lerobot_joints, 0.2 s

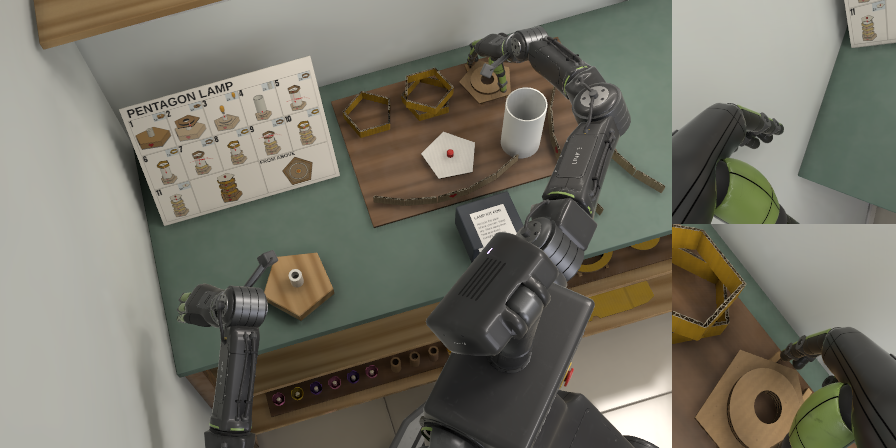R joints 41 88 -69 55 118 -32 -20, 370 -749 48, -1 0 -100, 90 -43 -1, 93, tips 15 -7 124, 24 101 126, 6 101 125, -10 40 66, -21 39 59. L joints 79 31 -62 104 51 -98 60, 534 105 245, 0 0 -100, -100 0 0, 96, tips 15 12 123, 21 -106 124, 4 -106 125, -13 -107 122, -28 -104 102. Torso joints 391. Base. Camera -68 450 1740, 30 -36 -88, -87 -48 -9
{"right_j1.pos": 41.4, "right_j2.pos": 88.4, "right_j3.pos": -68.5, "right_j4.pos": 54.9, "right_j5.pos": 118.0, "right_j6.pos": -31.8, "right_j7.pos": -20.4, "right_grip.pos": 97, "right_thumb_x.pos": 15.3, "right_thumb_y.pos": -7.1, "right_thumb_z.pos": 124.0, "right_index_x.pos": 24.0, "right_index_y.pos": 100.8, "right_index_z.pos": 125.7, "right_middle_x.pos": 6.4, "right_middle_y.pos": 101.0, "right_middle_z.pos": 124.9, "right_ring_x.pos": -9.8, "right_ring_y.pos": 40.2, "right_ring_z.pos": 66.0, "right_little_x.pos": -21.2, "right_little_y.pos": 38.8, "right_little_z.pos": 59.3, "left_j1.pos": 78.8, "left_j2.pos": 31.0, "left_j3.pos": -61.9, "left_j4.pos": 104.3, "left_j5.pos": 50.9, "left_j6.pos": -97.7, "left_j7.pos": 60.2, "left_grip.pos": 100, "left_thumb_x.pos": 15.1, "left_thumb_y.pos": 12.0, "left_thumb_z.pos": 123.1, "left_index_x.pos": 21.1, "left_index_y.pos": -105.7, "left_index_z.pos": 124.2, "left_middle_x.pos": 4.0, "left_middle_y.pos": -106.2, "left_middle_z.pos": 125.3, "left_ring_x.pos": -12.5, "left_ring_y.pos": -106.9, "left_ring_z.pos": 121.5, "left_little_x.pos": -28.1, "left_little_y.pos": -104.4, "left_little_z.pos": 102.2, "t1.pos": 391.1, "forward.pos": 0.0, "left.pos": 0.0, "turn_left.pos": 0.0}

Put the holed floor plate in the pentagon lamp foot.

{"right_j1.pos": 40.8, "right_j2.pos": 88.5, "right_j3.pos": -69.0, "right_j4.pos": 55.9, "right_j5.pos": 117.8, "right_j6.pos": -30.2, "right_j7.pos": -19.7, "right_grip.pos": 97, "right_thumb_x.pos": 15.3, "right_thumb_y.pos": -7.2, "right_thumb_z.pos": 124.0, "right_index_x.pos": 23.9, "right_index_y.pos": 100.7, "right_index_z.pos": 125.8, "right_middle_x.pos": 6.4, "right_middle_y.pos": 101.0, "right_middle_z.pos": 124.9, "right_ring_x.pos": -9.9, "right_ring_y.pos": 39.5, "right_ring_z.pos": 65.5, "right_little_x.pos": -21.3, "right_little_y.pos": 39.3, "right_little_z.pos": 58.4, "left_j1.pos": 78.8, "left_j2.pos": 31.0, "left_j3.pos": -61.9, "left_j4.pos": 104.3, "left_j5.pos": 50.9, "left_j6.pos": -97.7, "left_j7.pos": 60.2, "left_grip.pos": 100, "left_thumb_x.pos": 15.1, "left_thumb_y.pos": 12.0, "left_thumb_z.pos": 123.1, "left_index_x.pos": 21.1, "left_index_y.pos": -105.7, "left_index_z.pos": 124.2, "left_middle_x.pos": 4.0, "left_middle_y.pos": -106.2, "left_middle_z.pos": 125.3, "left_ring_x.pos": -12.5, "left_ring_y.pos": -106.9, "left_ring_z.pos": 121.5, "left_little_x.pos": -28.1, "left_little_y.pos": -104.4, "left_little_z.pos": 102.2, "t1.pos": 391.1, "forward.pos": 0.1, "left.pos": 0.0, "turn_left.pos": 0.0}
